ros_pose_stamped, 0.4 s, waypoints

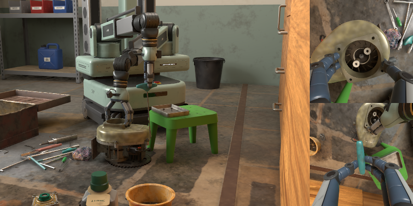R 663 -228 346, -3 1 -100, -91 41 3, 10, tips 0 -14 145, 12 13 145, -12 13 148. L 528 -313 166, 11 -15 -98, -88 -48 -3, 88, tips 0 53 145, 12 -54 146, -12 -51 145. Camera 1989 -900 585, -87 45 -21, 46 89 0
right_pose: {position: {x: 0.6630, y: -0.2276, z: 0.3456}, orientation: {x: 0.544, y: -0.839, z: -0.013, w: 0.011}}
right_gripper: {position: 0.0095}
right_thumb: {thumb_x: 0.0000, thumb_y: -0.0136, thumb_z: 0.1446}
right_index: {index_x: 0.0115, index_y: 0.0129, index_z: 0.1446}
right_middle: {middle_x: -0.0115, middle_y: 0.0132, middle_z: 0.1483}
left_pose: {position: {x: 0.5275, y: -0.3134, z: 0.1664}, orientation: {x: 0.856, y: -0.509, z: 0.085, w: 0.036}}
left_gripper: {position: 0.0879}
left_thumb: {thumb_x: 0.0000, thumb_y: 0.0525, thumb_z: 0.1449}
left_index: {index_x: 0.0115, index_y: -0.0536, index_z: 0.1465}
left_middle: {middle_x: -0.0115, middle_y: -0.0512, middle_z: 0.1451}

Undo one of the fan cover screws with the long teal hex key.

right_pose: {position: {x: 0.6737, y: -0.2431, z: 0.3531}, orientation: {x: 0.306, y: -0.952, z: -0.015, w: 0.007}}
right_gripper: {position: 0.0000}
right_thumb: {thumb_x: 0.0000, thumb_y: 0.0117, thumb_z: 0.1310}
right_index: {index_x: 0.0115, index_y: -0.0113, index_z: 0.1331}
right_middle: {middle_x: -0.0115, middle_y: -0.0106, middle_z: 0.1365}
left_pose: {position: {x: 0.5264, y: -0.3151, z: 0.1549}, orientation: {x: 0.857, y: -0.507, z: 0.087, w: 0.036}}
left_gripper: {position: 0.0726}
left_thumb: {thumb_x: 0.0000, thumb_y: 0.0172, thumb_z: 0.1401}
left_index: {index_x: 0.0115, index_y: -0.0256, index_z: 0.1449}
left_middle: {middle_x: -0.0115, middle_y: -0.0215, middle_z: 0.1435}
